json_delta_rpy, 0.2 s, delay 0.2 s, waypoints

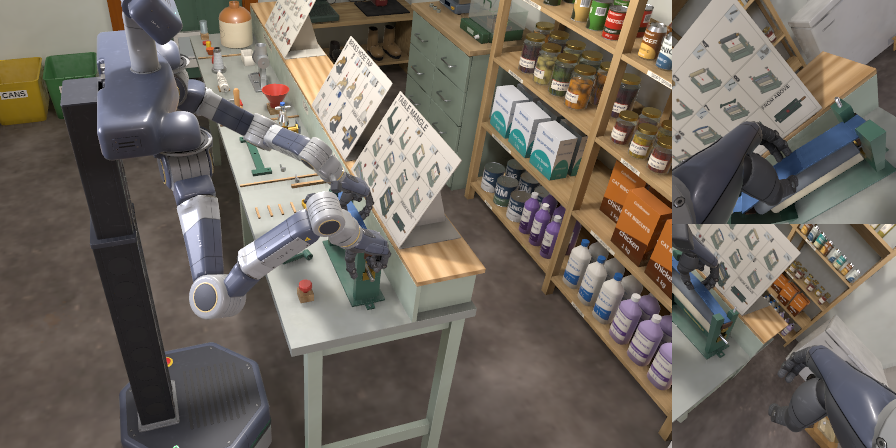R 430 -443 322, 0 0 -100, 97 26 0, 40, tips 15 20 124, 23 74 125, 6 75 125, -10 40 66, -21 39 59. L 527 -102 211, 0 2 -100, -100 2 0, 27, tips 16 -25 124, 23 -68 125, 6 -67 125, -10 -43 56, -22 -42 51. Base. Camera 45 -1409 1243, 25 75 -61, 96 -29 2

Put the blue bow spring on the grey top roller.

{"right": {"position": {"x": -0.1, "y": 0.2, "z": 0.1}, "thumb": {"thumb_x": -0.8, "thumb_y": 0.0, "thumb_z": 0.0}, "index": {"index_x": 0.1, "index_y": 0.7, "index_z": 0.0}, "ring": {"ring_x": 0.0, "ring_y": 0.1, "ring_z": -0.4}, "little": {"little_x": -0.5, "little_y": 0.0, "little_z": 0.0}}, "left": {"position": {"x": 0.3, "y": -0.5, "z": 0.2}, "grip": 0.32, "thumb": {"thumb_x": -0.4, "thumb_y": 2.6, "thumb_z": 0.2}, "index": {"index_x": 0.4, "index_y": -2.2, "index_z": -0.1}, "middle": {"middle_x": 0.1, "middle_y": -2.3, "middle_z": 0.1}, "ring": {"ring_x": -0.5, "ring_y": 0.4, "ring_z": 0.3}, "little": {"little_x": 0.6, "little_y": 0.8, "little_z": 0.7}}, "base": {"forward": 0.1, "left": -0.6, "turn_left": 0.0}}
